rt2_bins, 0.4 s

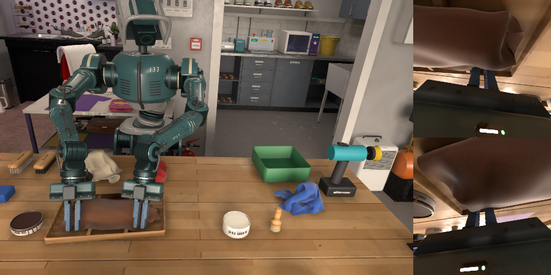R 729 -91 23, 51 6 -86, -13 99 -1, 12. L 712 91 22, 44 -7 -89, 14 99 0, 10. Base. Camera 1351 229 604, -90 5 -43, 3 100 6

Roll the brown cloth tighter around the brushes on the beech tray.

0 128 127 127 129 128 128 239 129 128 128 128 128 128 239 128 128 128
